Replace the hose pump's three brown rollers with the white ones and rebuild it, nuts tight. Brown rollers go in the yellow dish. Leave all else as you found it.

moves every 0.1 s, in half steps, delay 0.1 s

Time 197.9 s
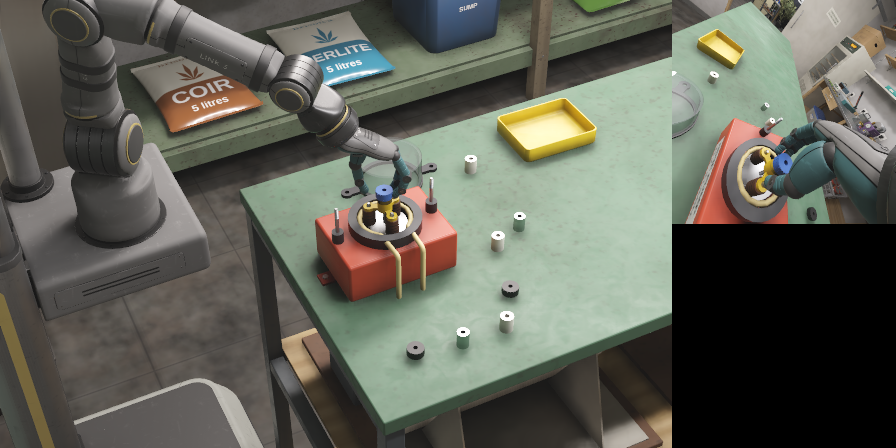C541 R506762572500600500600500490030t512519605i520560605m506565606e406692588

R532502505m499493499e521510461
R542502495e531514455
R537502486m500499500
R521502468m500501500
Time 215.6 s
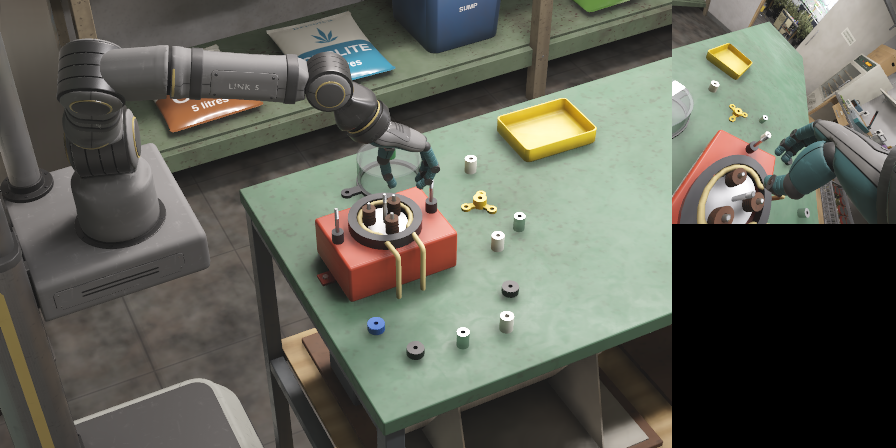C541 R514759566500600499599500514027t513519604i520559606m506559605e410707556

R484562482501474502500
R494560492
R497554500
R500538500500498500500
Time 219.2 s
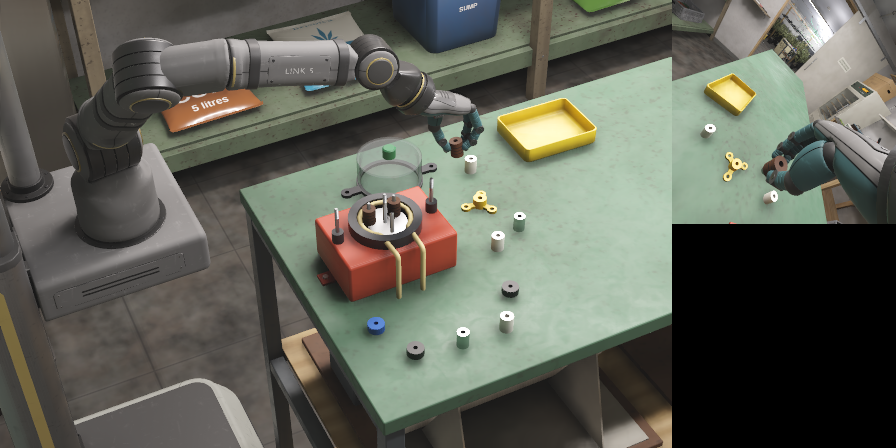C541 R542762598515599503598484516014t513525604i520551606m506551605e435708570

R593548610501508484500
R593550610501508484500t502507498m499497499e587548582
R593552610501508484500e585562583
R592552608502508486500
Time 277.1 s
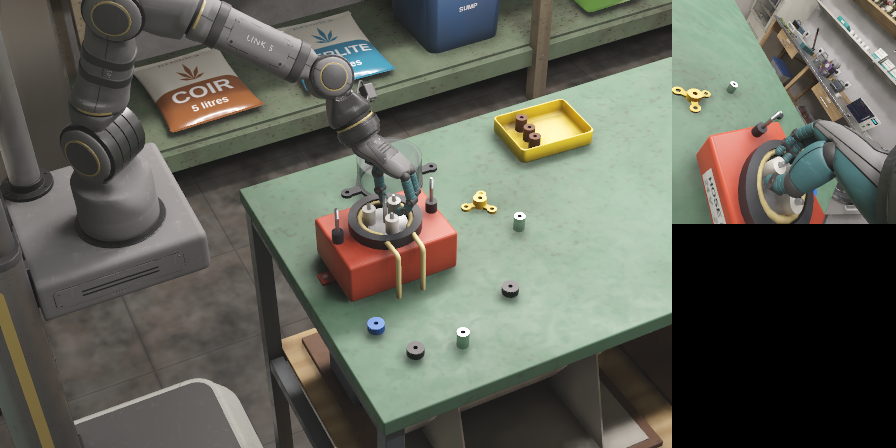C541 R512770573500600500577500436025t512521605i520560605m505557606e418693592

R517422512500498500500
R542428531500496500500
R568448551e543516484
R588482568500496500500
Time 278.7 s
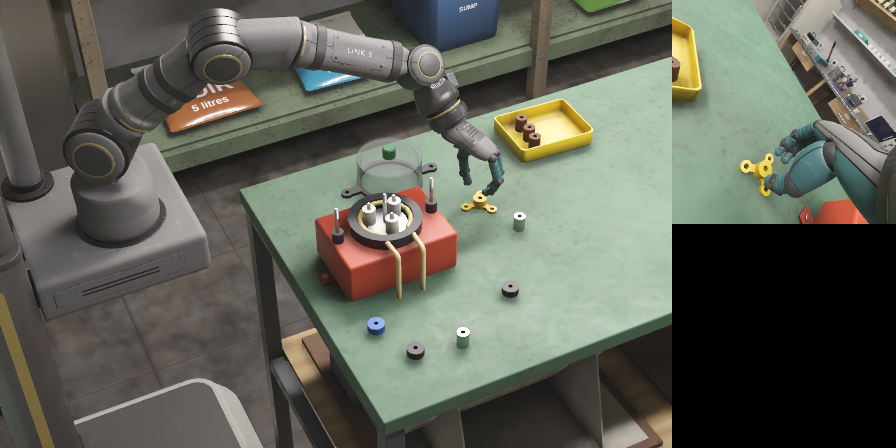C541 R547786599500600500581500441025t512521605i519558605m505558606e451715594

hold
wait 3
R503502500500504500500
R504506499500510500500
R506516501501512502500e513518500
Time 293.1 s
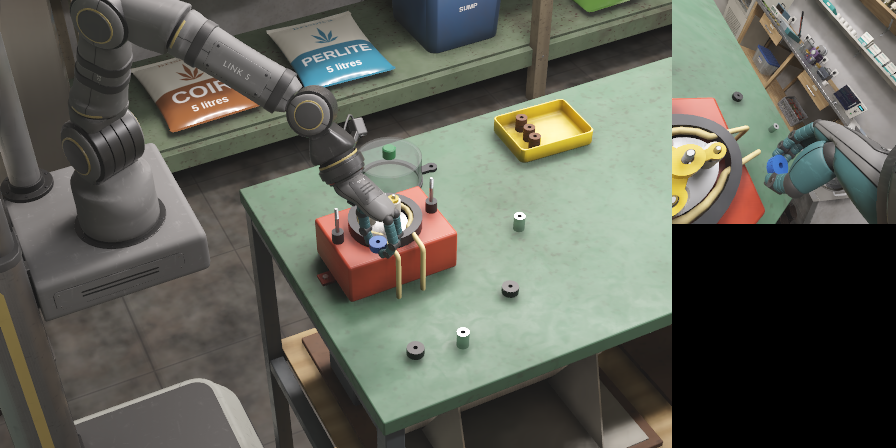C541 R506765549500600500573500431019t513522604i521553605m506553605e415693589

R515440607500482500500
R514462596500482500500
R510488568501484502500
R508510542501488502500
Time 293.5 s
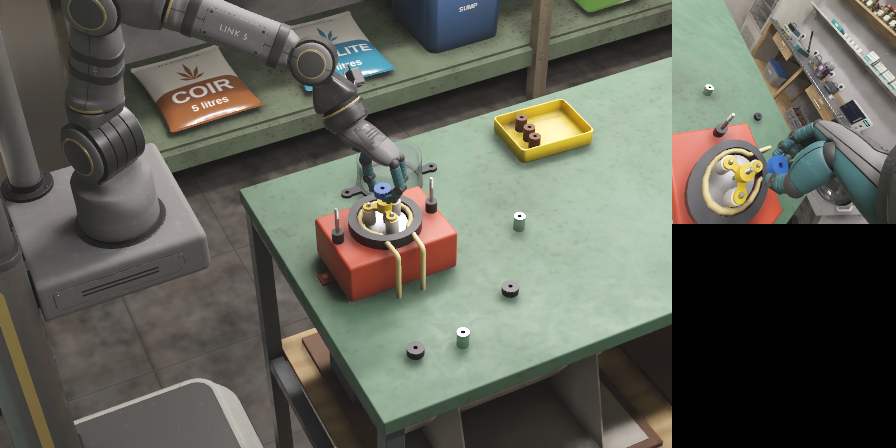C541 R508757566500600500580500440019t513522604i521553605m506553605e411692594

hold
R503512508500496500500
hold
hold
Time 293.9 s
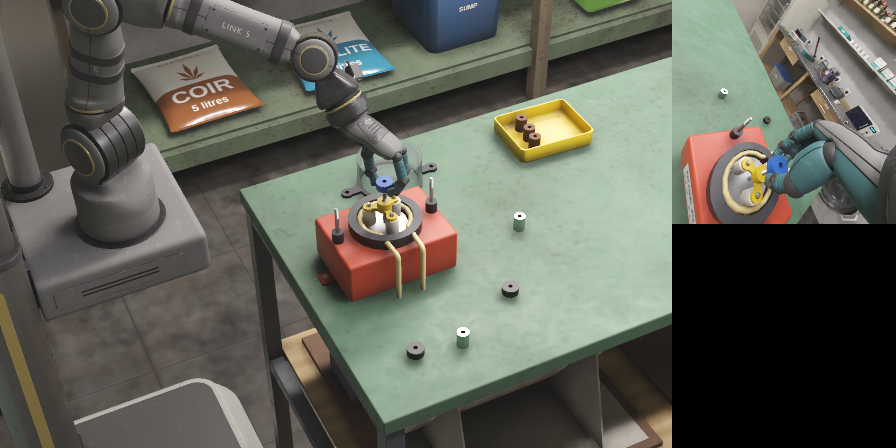C541 R509759568500600500581500441019t513522604i521553605m506553605e411692594

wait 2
R500502500
R499504498
R499508498
R500510497
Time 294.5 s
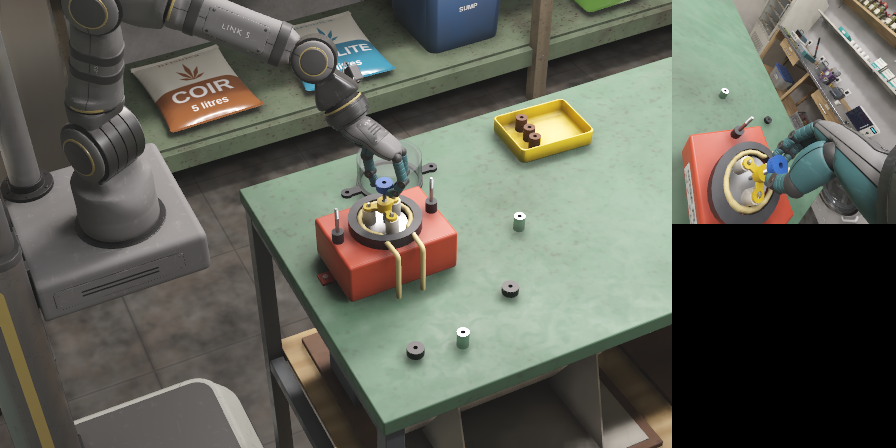C541 R509760568500600500581500442019t513522604i521553605m506553605e411692594

R502512499
R503512500
R501512502
R500512500
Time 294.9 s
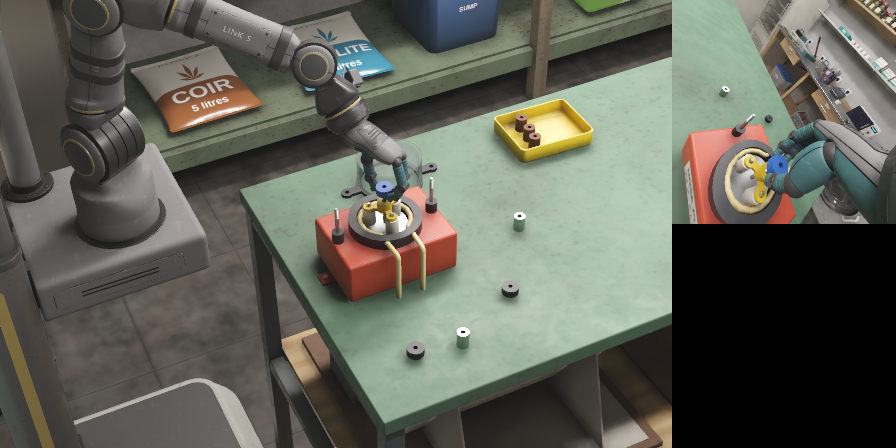C541 R509762567500600500581500441019t513522604i521553605m506553605e412692594

R500510500
hold
hold
hold
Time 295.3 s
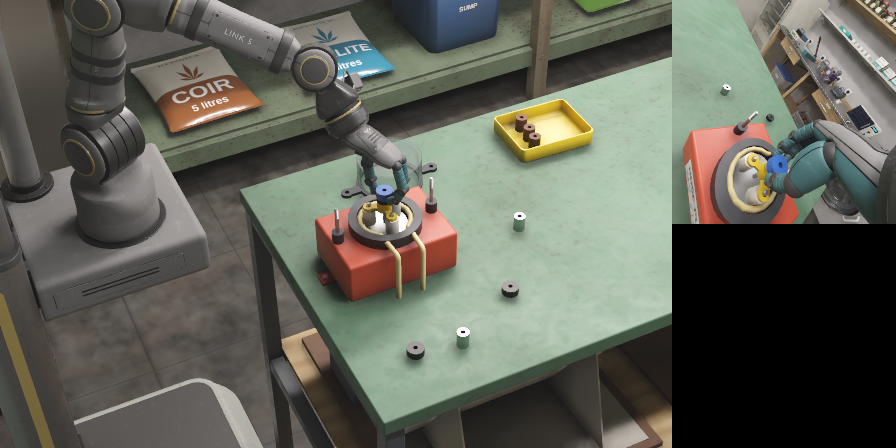C541 R509763567500600500581500441022t513520605i521555606m506555606e412692593

Rt500506499i499497500
Rt500502500i500499500m500499500
Rt500499500i500501500m500501500
Rt500499500
Rt500498500i500502500m500502500
Rt500498500i500503500m500503500
Rt500497500i500504500m500504500
Rt500499500i500504500m500505500
Rm500503500
Rt500501500i499502500
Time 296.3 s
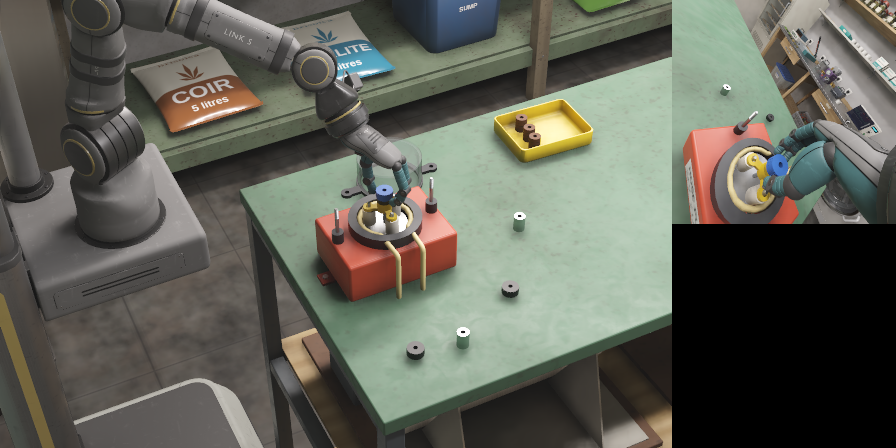C541 R509763567500600500581500441029t513518605i521559606m506560606e412692593

R501500504
R504498528
R503496546
R494496525
R480498488m499499499
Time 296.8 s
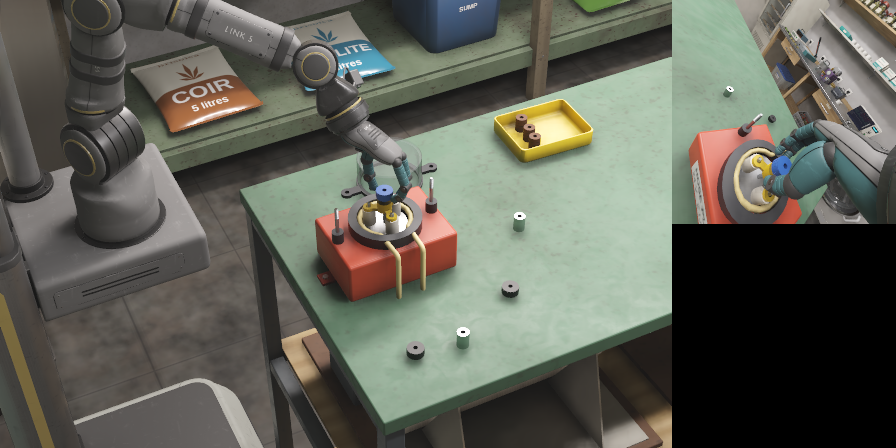C541 R509763571500600500581500442030t513519605i520560606m506562606e412692594

R463500463m499496499
R456502453m499494498
R488500451i500498499m499492498
R524502456i499493499m500496499
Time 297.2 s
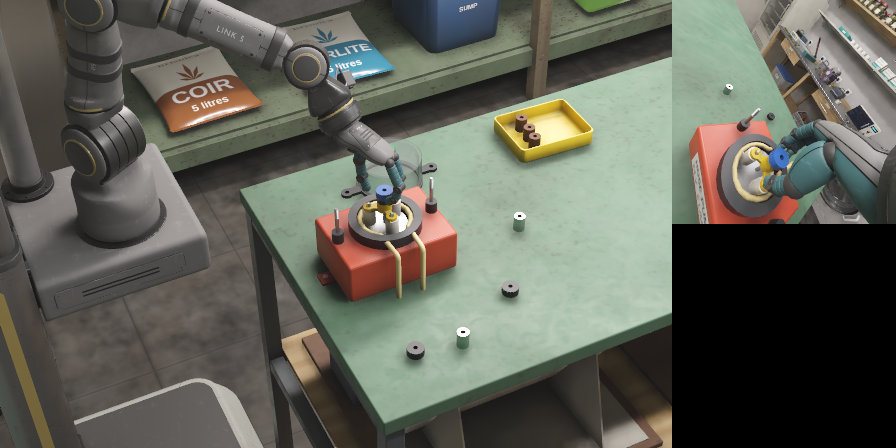C541 R504763566500600500581500442031t513519605i521565606m505559605e408691596

R548500483i499492499m500501500
R548502516i499498500
R545500536
R543500542i500501500
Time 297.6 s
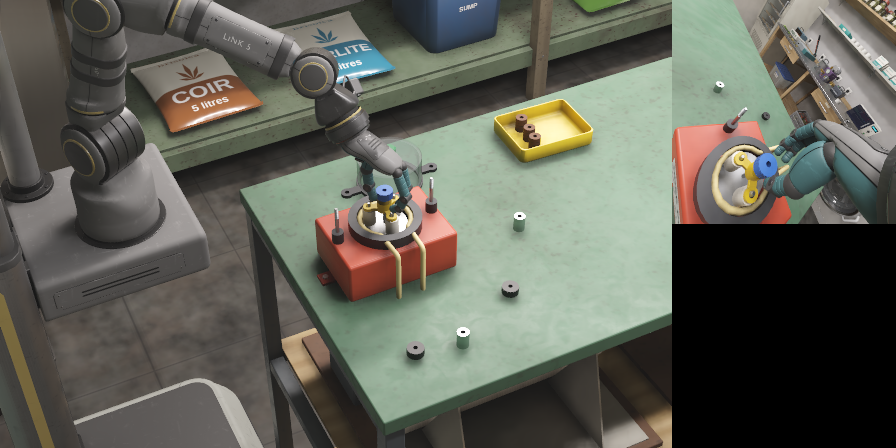C541 R510763565499600500581500442032t507514604i520558605m505560605e414693592

R516500551t507505500
R482500549t508510500
R456500519t504507499
R452498484t500502500
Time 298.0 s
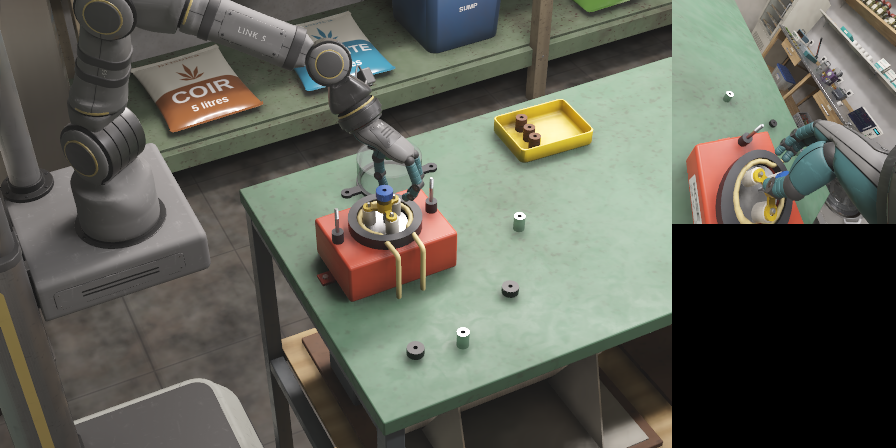C541 R511763572500600500581500442028t513519605i520559605m505560605e413692594

R453500458t499500500
R455502452
R486502453t499499500m499494499
R524502456
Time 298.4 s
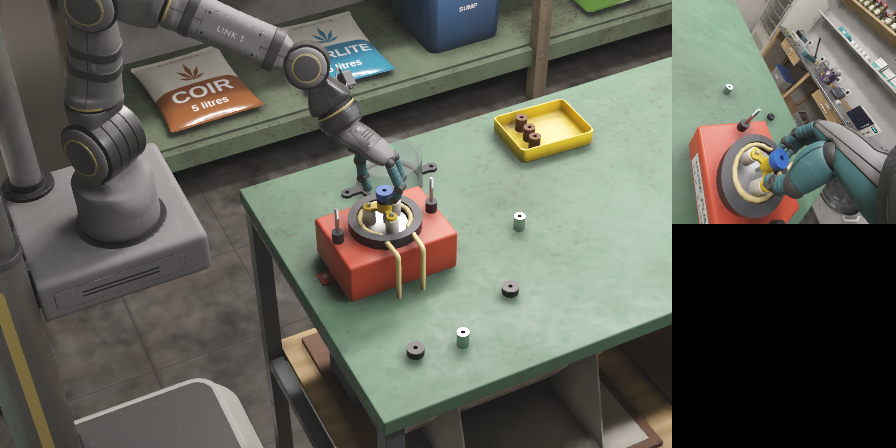C541 R504763567500600500581500442031t513520604i521566606m505561605e408691596

R546500484i499493499m500499500
R548502516i500498500
R545500536
R543500542i500501500e529508485
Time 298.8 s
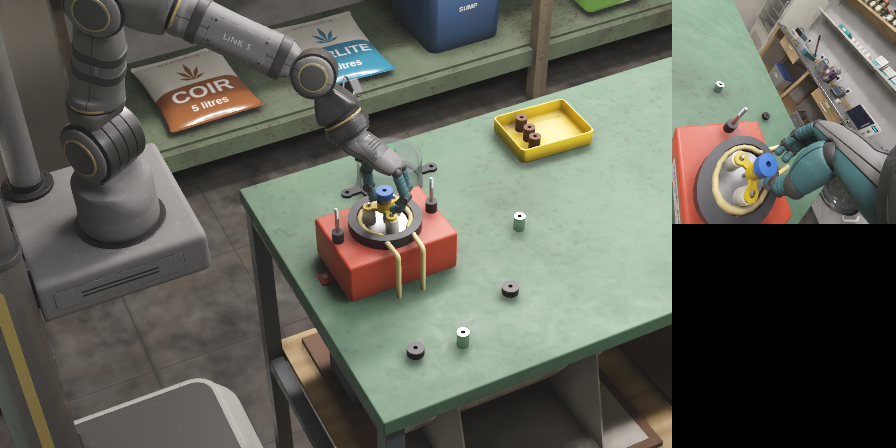C541 R510763564499600500581501441030t508517604i520559605m505559605e414693592

R516500551t507505500
R482500549t509510500
R458500520
R452498484t500502500
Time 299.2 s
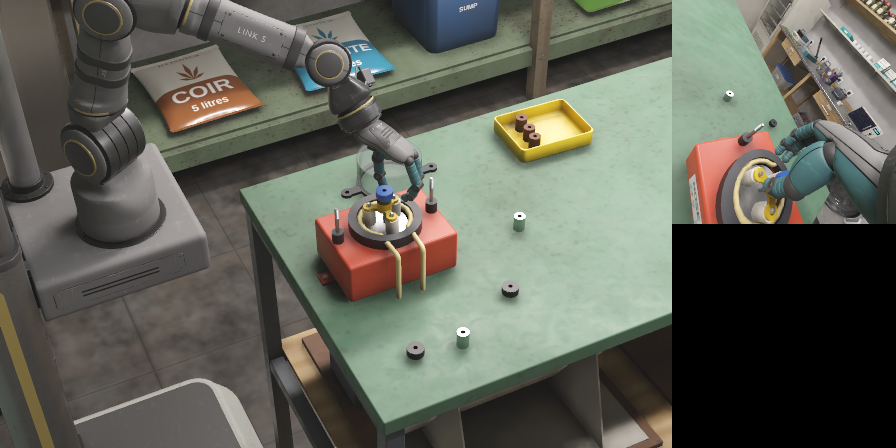C541 R511763572500600500581500442028t514519605i520559605m505559605e413692594

R454500460t499500500
R454502450
R486502453t499499500m499494499
R523502454
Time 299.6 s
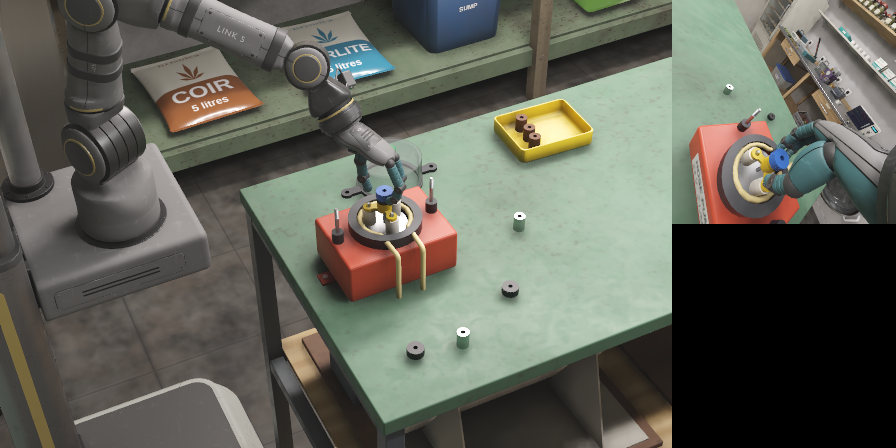C541 R504763566500600500581500442030t513520605i521565606m505560605e408691596

R546500484i499493499m500499500
R549500515i500498500
R545500536m500501500
R543500542i500501500
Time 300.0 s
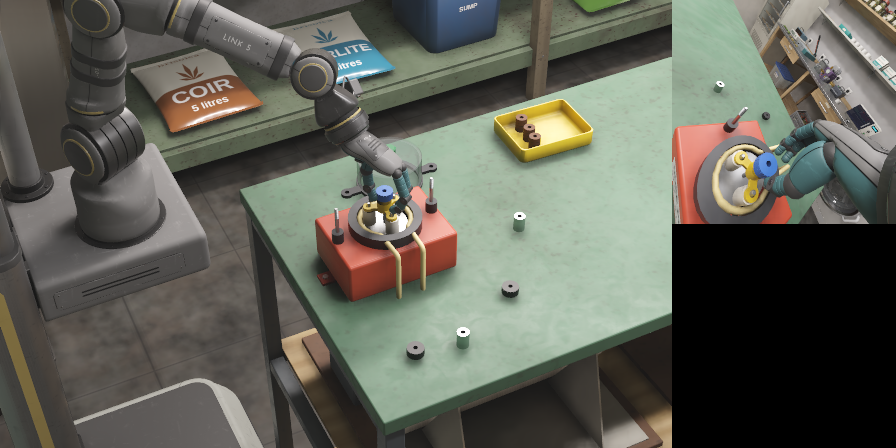C541 R510763564499600500581501441030t508517605i520559605m505559605e414693592

R516500551t507505500
R484500551t509510500
R458500520t505508499
R452498484t501502500
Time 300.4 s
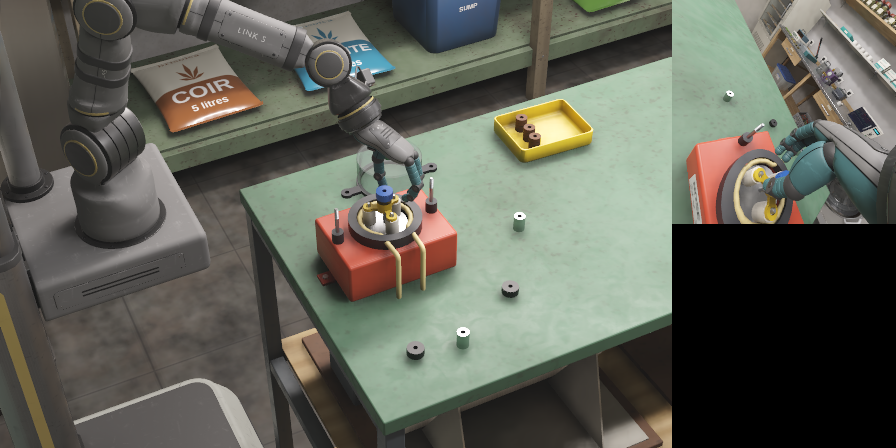C541 R510763572500600500581500442028t514520604i520560605m505560605e413692594

R454500460t499500500
R455502452t498499500
R485502451m499494499
R523502454i498494499
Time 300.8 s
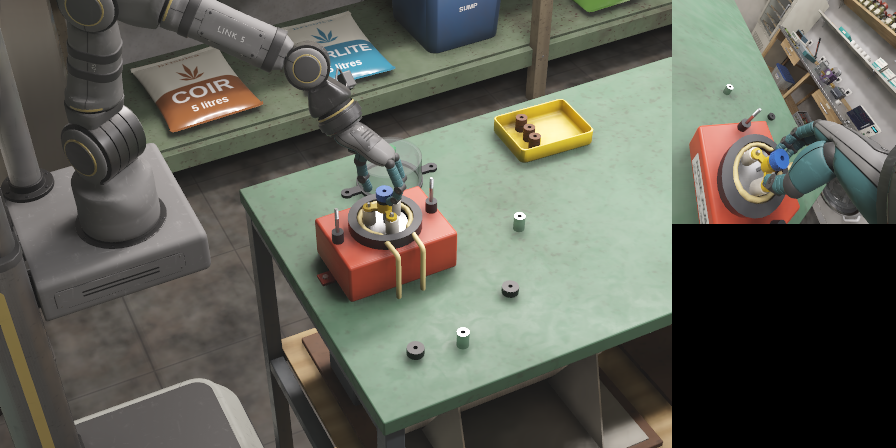C541 R505763567500600500581500442031t513520604i521566606m505561605e409691596

R546500484i499493500m500499500
R549500515i500498500
R545500536
R543500542
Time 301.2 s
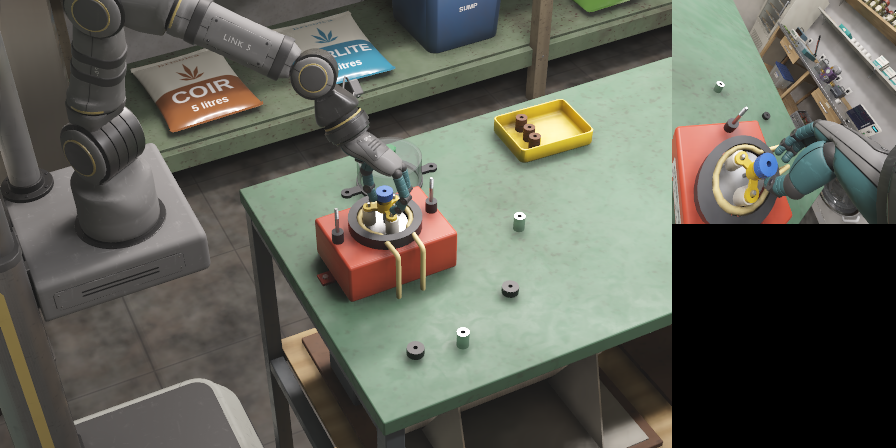C541 R510763564499600500581501441030t508517604i520559605m505559605e414693592

R516500551t508504500i500501500
R484500551t510510500
R458500520
R452498484t500502500
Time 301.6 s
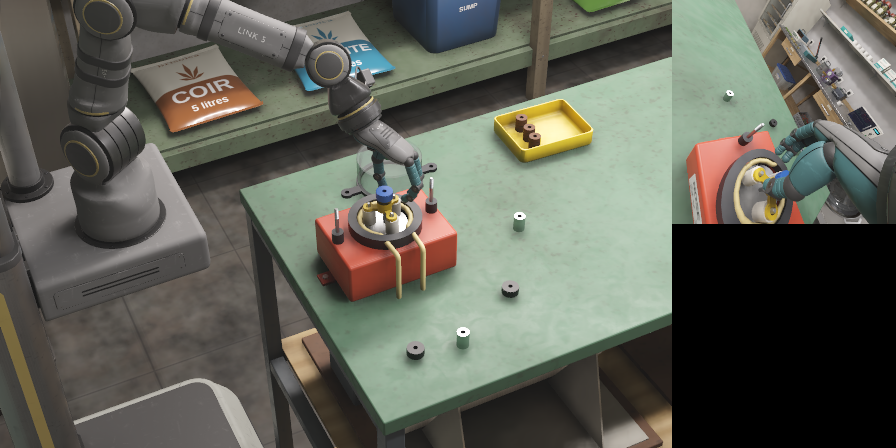C541 R510763572500600500581500442028t514519604i520560605m505559605e413692594

R452500461
R455502452t498499500
R485502451m499494499
R524502456i498493499
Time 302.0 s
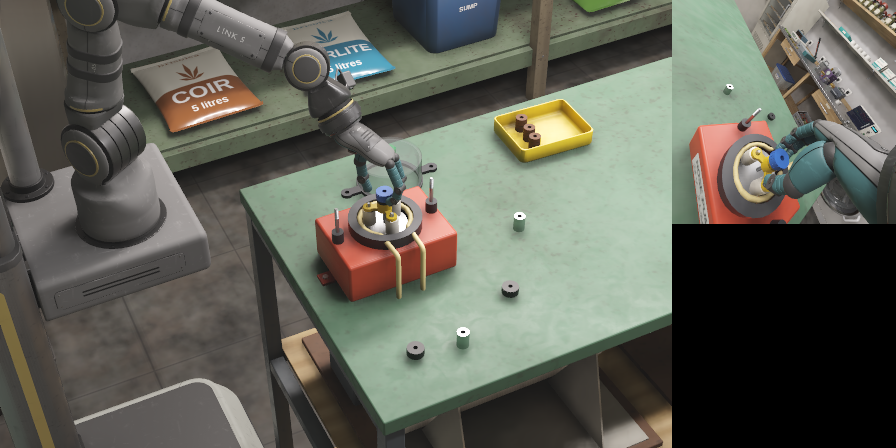C541 R504763566500600500581500442031t513519604i521565606m505560605e409691596

R548500483i499492499m500499500
R549502515i500498500
R545500536m500501500
R542500544
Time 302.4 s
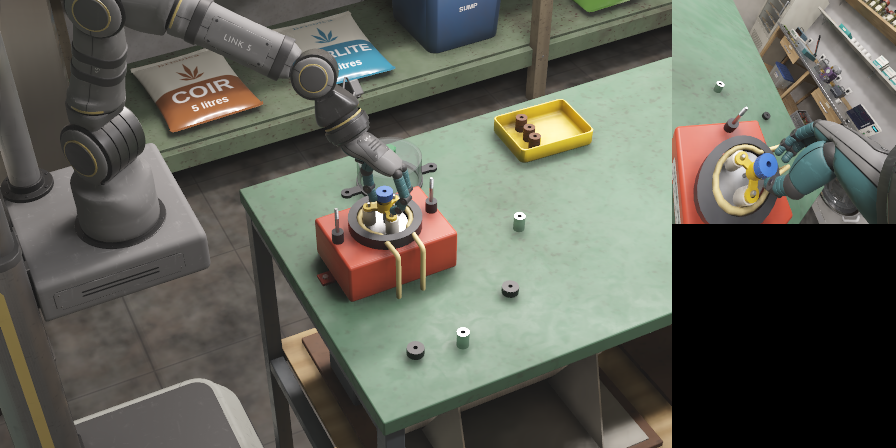C541 R510763565499600500581500441032t506515604i520559605m505559605e415693592

R516500551t507505500i500501500
R484500551t509510500
R459500519
R452498484t501502500
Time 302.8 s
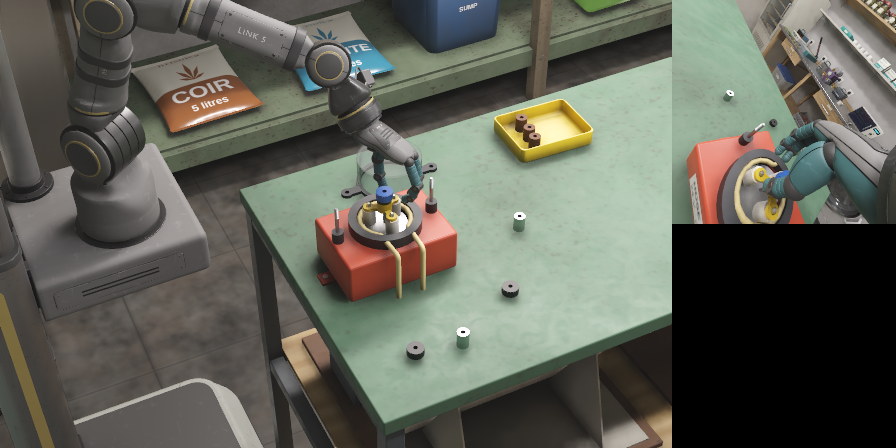C541 R511763572500600500581500442028t513519605i520560605m505560605e413692594

R451500460t499500500
R455502452m500496499
R486502453t499499500m500494499
R524502456i498493499
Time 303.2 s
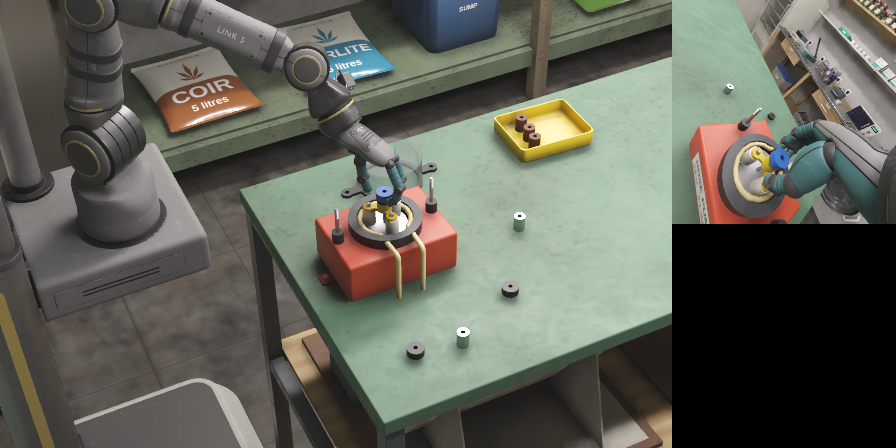C541 R504763567500600500581500442031t513520605i521566606m505561605e409691596

R546500484i499493499m500499500
R549500515i500498500
R545500536m500501500
R542500538i500501500
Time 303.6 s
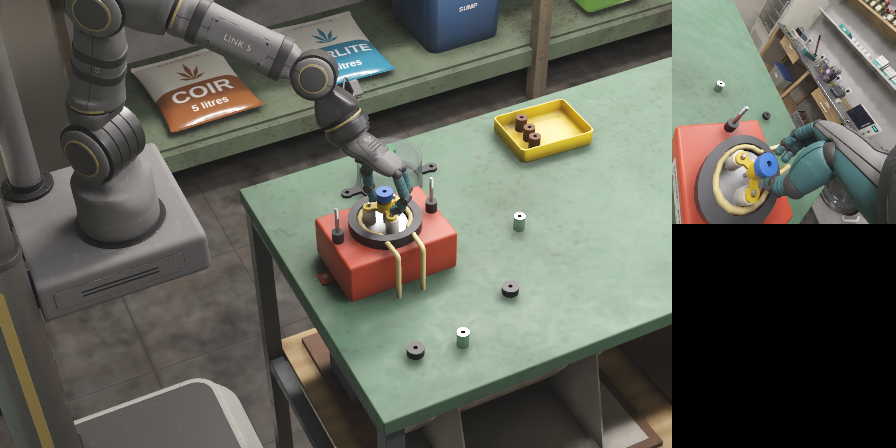C541 R510763565499600500581500441032t507514604i520559605m505559605e415693593

R512500526t507505500
R479500509t508511500
R465500497t505511499
Rt502508499
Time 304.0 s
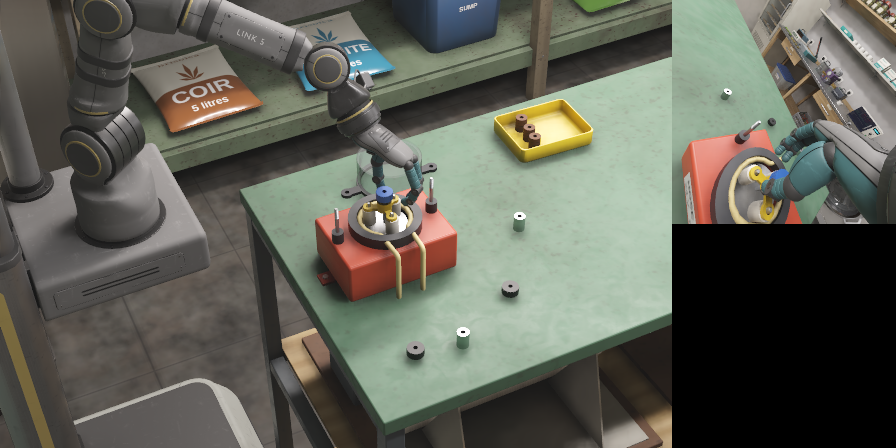C541 R510763568500600500581500441028t515519605i520559605m506560605e413692594

hold
hold
Rt499501500
Rt498500500
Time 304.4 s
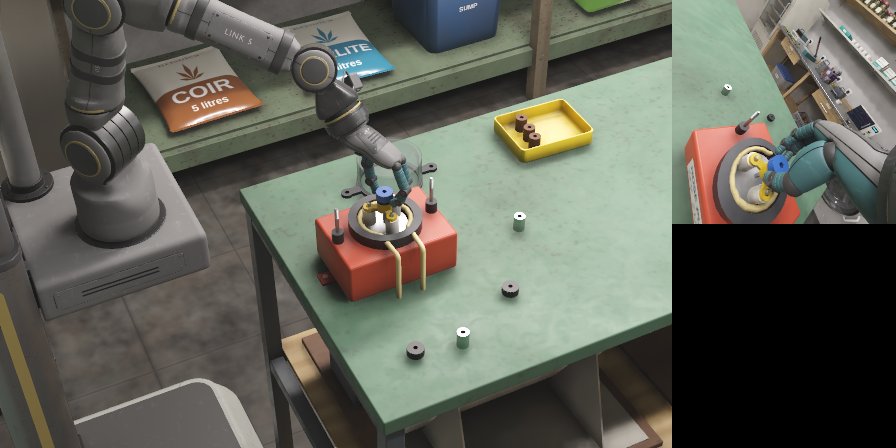C541 R508763568500600500581500441026t514522604i520560605m506560605e412692594

Rt498499500
Rt497499500
R503500513t498499500
R504500538t498499500
R500500536t499498500
R488500504
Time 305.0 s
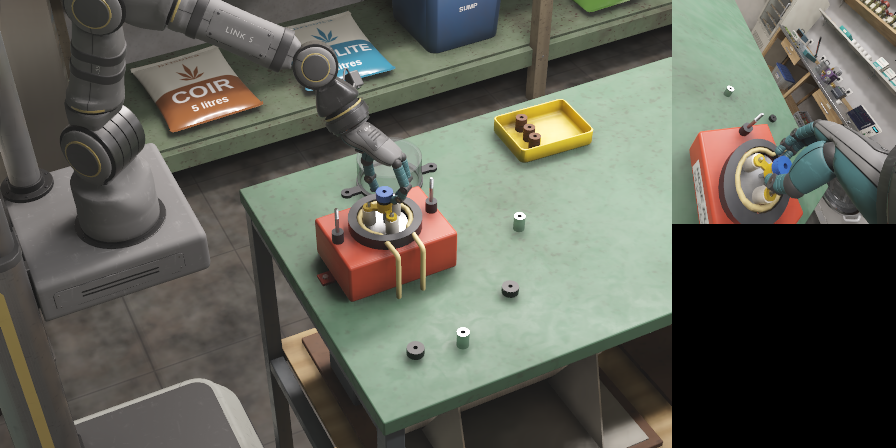C541 R509763572500600500581500442028t512521604i520560605m506562606e412692595

R472500474m500497499
R456500456t500499500m500495499
R469500453m499493498
R505500451m499493498
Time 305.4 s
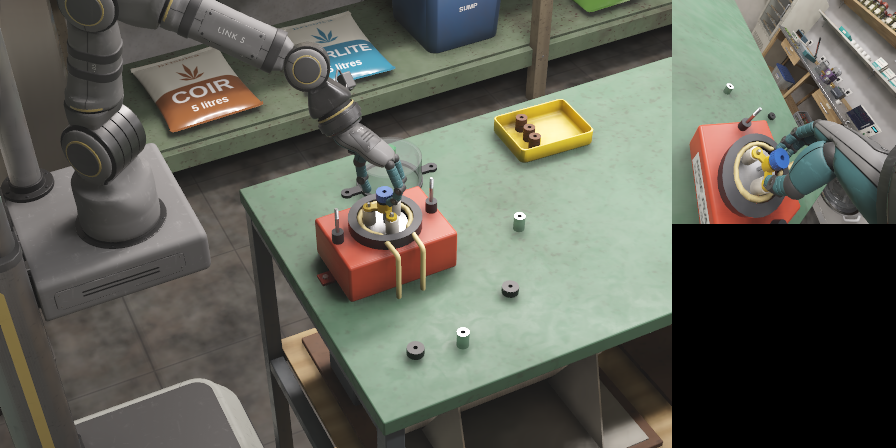C541 R504763566500600500581500442030t512519604i521565605m505559605e409691596

R538500468i498492499m500498499
R550500502m500501501
R546500527i500499500
R545500538e531508484
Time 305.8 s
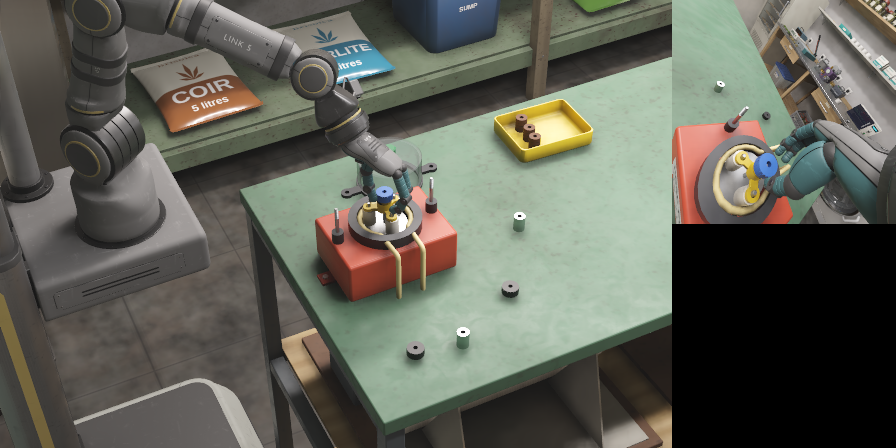C541 R510763565499600500581500441030t508517604i519559605m505559605e414692593

R530500545t505503500
R498500552t509508500
R468500537t507511500
R453498501t502504500
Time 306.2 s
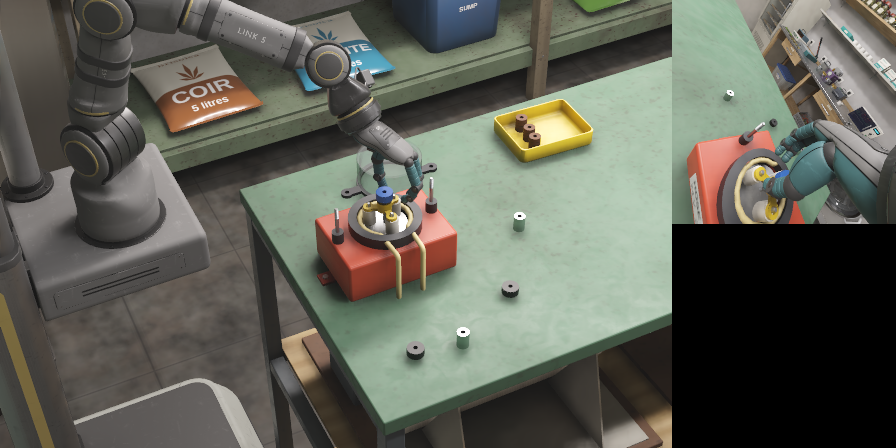C541 R511763572500600500581500442027t514519604i520559605m505559605e414692593

R453500468t499500500
R452500454
R468502452m499494498
R505502451i499496500m499494498
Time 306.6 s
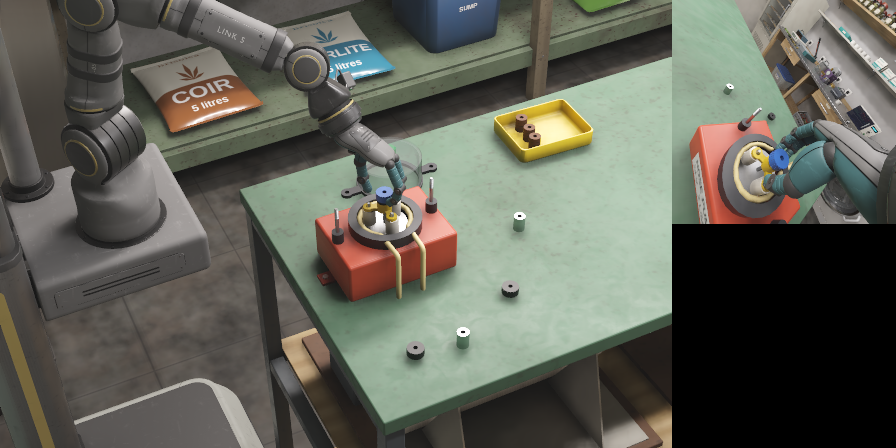C541 R504763567500600500581500442031t513520604i521566606m505561606e409691596

R538502468i498492499m500498499
R550500499m500501500
R546500527i500499500
R546498540
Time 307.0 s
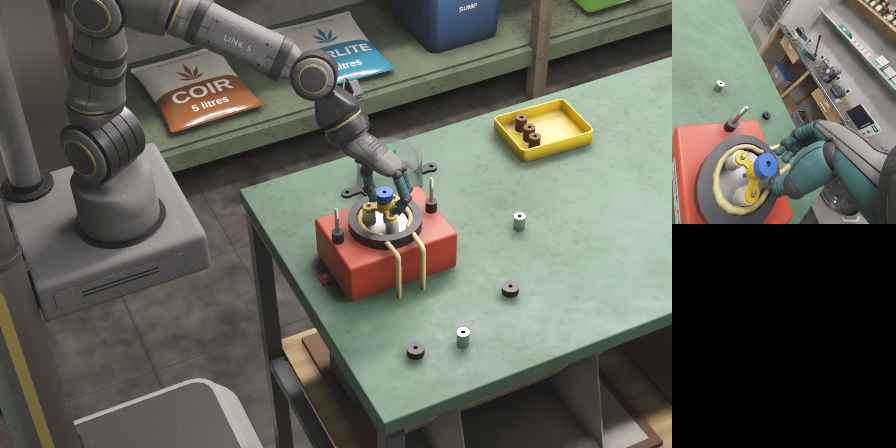C541 R510763565499600500581500441032t507515604i520559605m505560605e414692592

R531498547i500501500
R500500556t509508500
R468500537t507511499
R453500501t502504499
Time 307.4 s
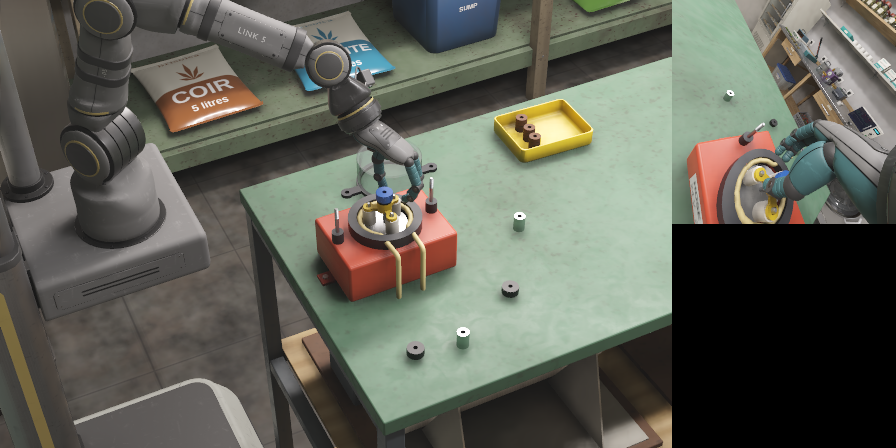C541 R511763572500600500581500442028t514519604i520559605m505560605e414692594

R451500470t499500500
R452500454
R468502452m499494499
R506502449m500494499
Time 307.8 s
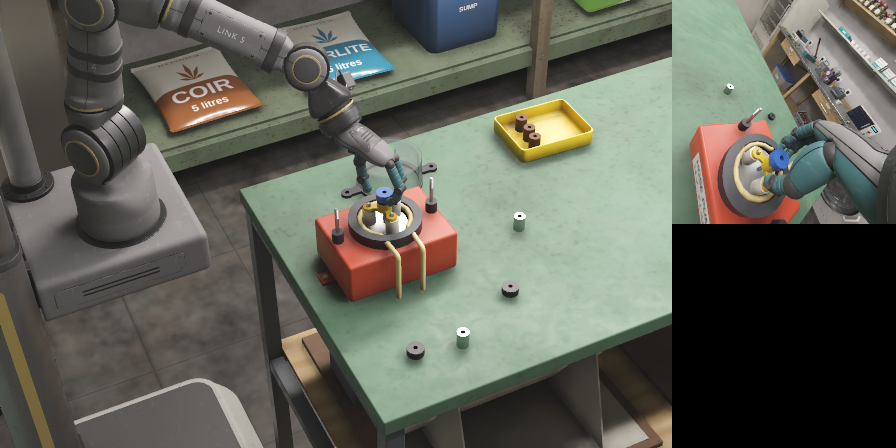C541 R504763567500600500581500442032t513519604i521566606m505561605e409691596

R538500468i499492499
R550500502i500496500m500500501
R546500527i500499500m500501500
R545500538m500501500
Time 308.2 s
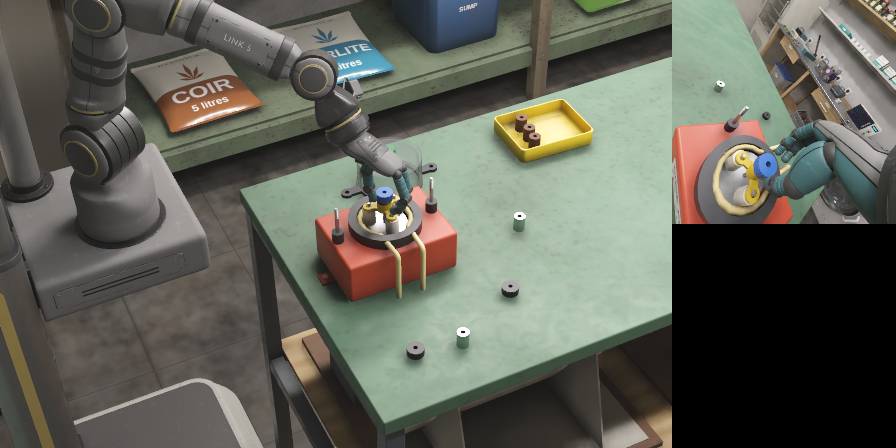C541 R510763565499600500581500441030t506516604i520559605m505559605e414692593

R531498547i500501500
R500500558t512505500
R473498546t517510501
R457500503t508507500
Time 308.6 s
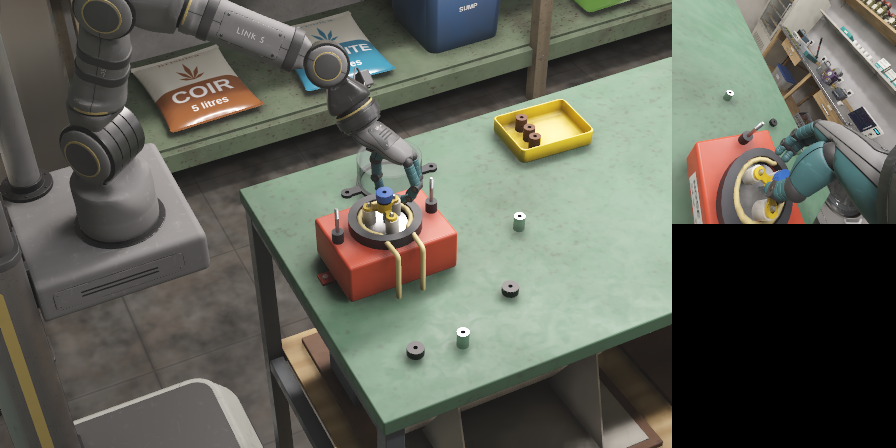C541 R510763572500600500581500442028t515519604i520559605m505560605e414692594

R453498468t500502500
R450500455t497499500
R468502452m499494499
R504502449m499493499
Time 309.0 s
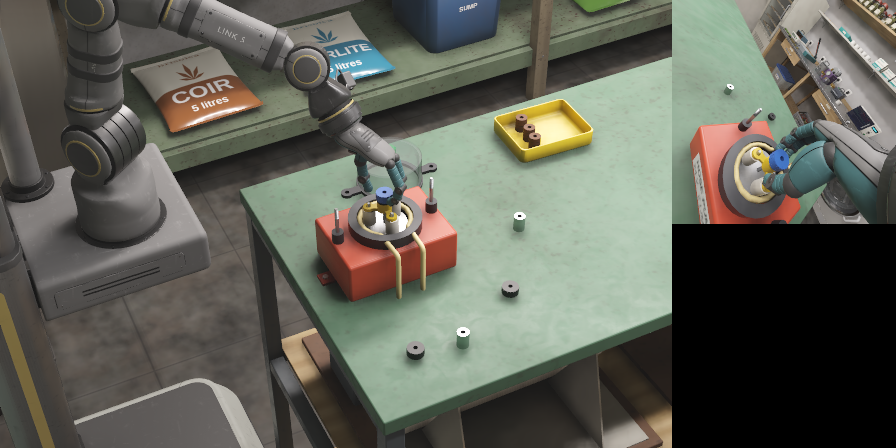C541 R504763567500600500581500442032t513520604i521566606m506561605e409691596

R538500468i498492499m500498500
R548500500
R548500529i500499500m500501500
R545500538
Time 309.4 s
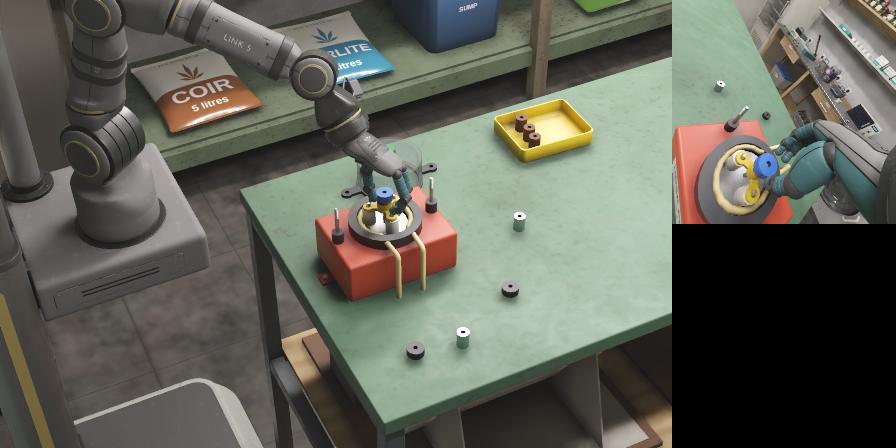C541 R510763564499600500581500441030t508517604i519559605m505559605e414692593

R530498532
R495500519t511505500
R472498506t514511500
R469500496t509511499
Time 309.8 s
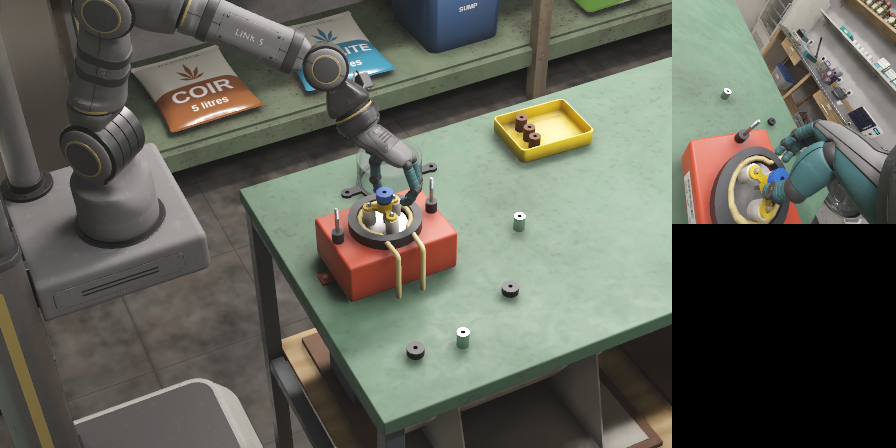C541 R511763568500600500581500442030t513517604i520559605m505559605e414692593

Rt505507499
Rt499501500
Rt496498500
Rt495497501
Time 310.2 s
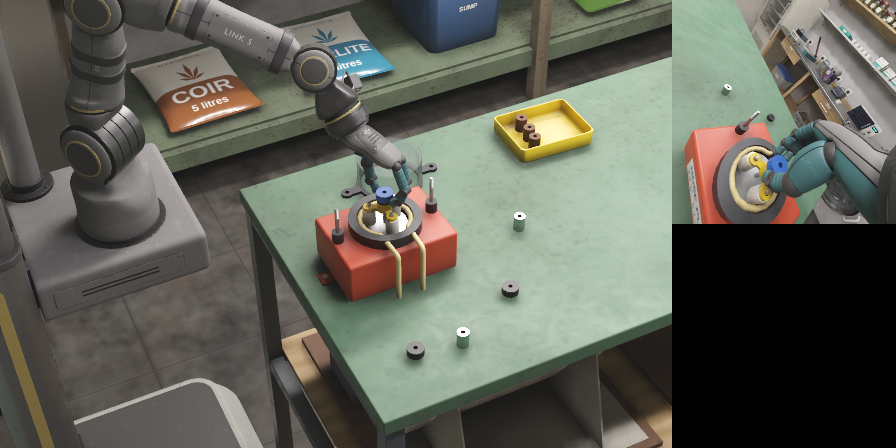C541 R508763568500600500581500442026t515521604i520559605m505559605e412692594

hold
hold
R501500504
R502498526
R503498543
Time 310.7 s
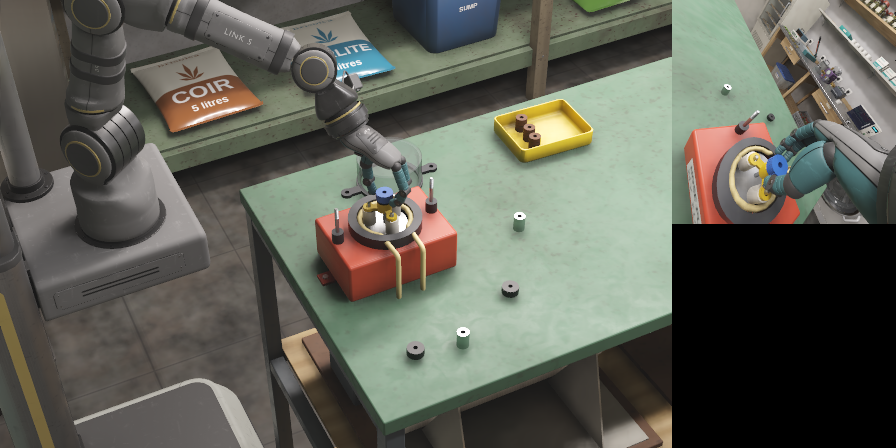C541 R508763569500600500581500441028t512519605i520559605m505559605e412692594

R496498524
R481500489
R463502463m500496499
R456502453m500494499
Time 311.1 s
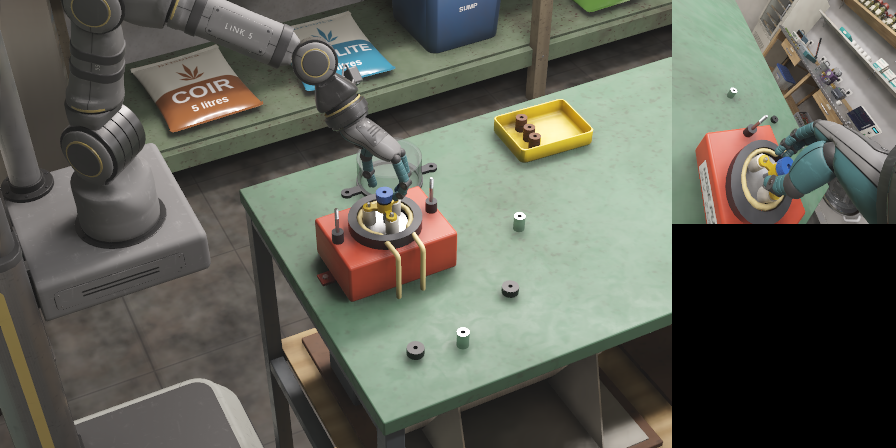C541 R508763571500600500581500442031t512519605i520559605m506565606e410692595

R486500450m499492498
R523500454
R546500484i499493499m500499500
R548502516i500498500m500502501
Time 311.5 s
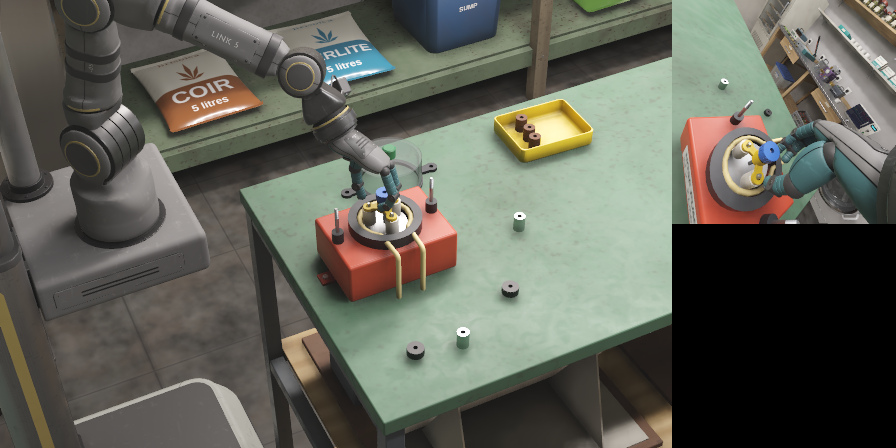C541 R507763563500600500581500442027t512519605i520559605m505558605e412692594

R545500536
R542500541i500501500m500501500
R515500552t508504500
R484500558t515507500
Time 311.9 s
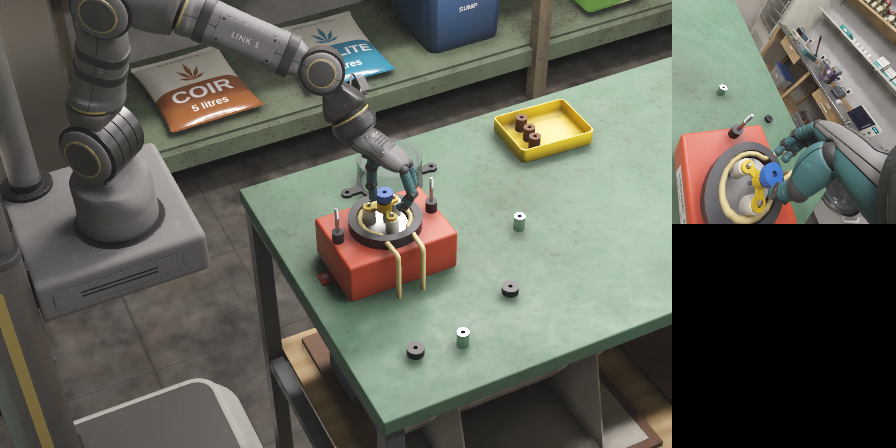C541 R512763567499600500581501442036t501511604i520559605m505559605e416693593

R463500524t513511499
R454498483t503503500
R453500458t499500500
R453502453t497498500
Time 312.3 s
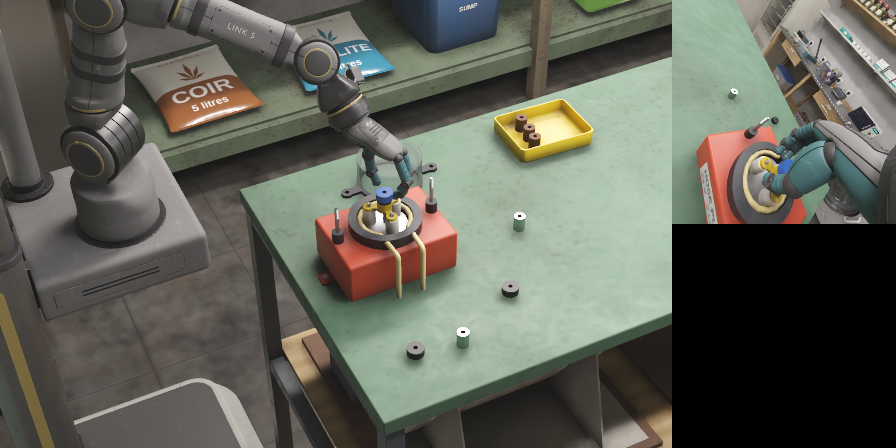C541 R508763571500600500581500442029t515520604i520560605m506564606e410692595

R486500453t498499500m499494499
R523500454i498493499
R546500484i499492500m500499500
R549502515i500498500
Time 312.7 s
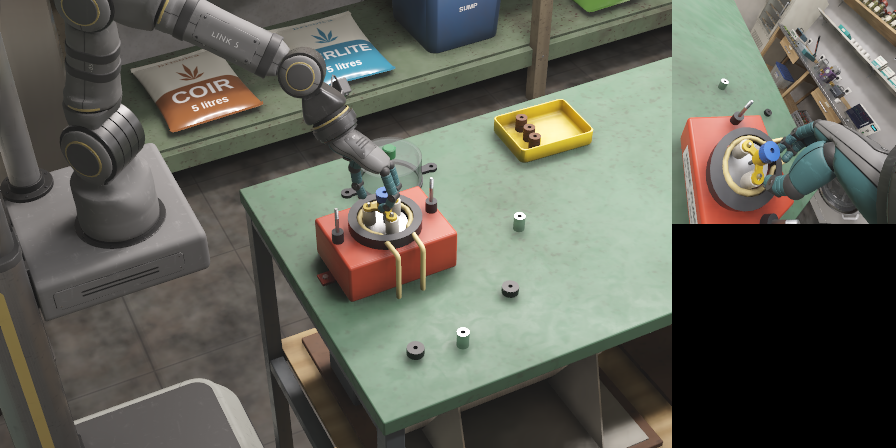C541 R506763563500600500581500442028t513519604i520560605m505559605e412692594

R545500536m500501500
R542498538i500501500
R514500527t508504500
R481500515t514508501
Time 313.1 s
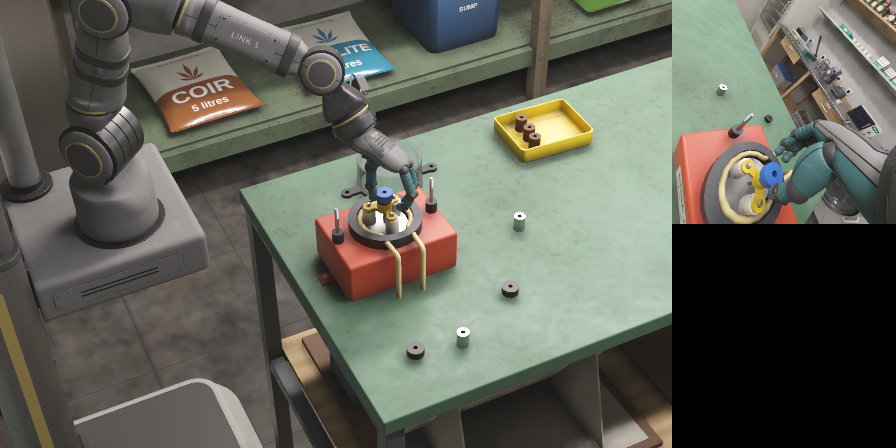C541 R512763567499600500581501442037t503510604i520559605m505560605e416693593

R467500500t511512500
Rt506509499
Rt502504499
R497500500t497499500
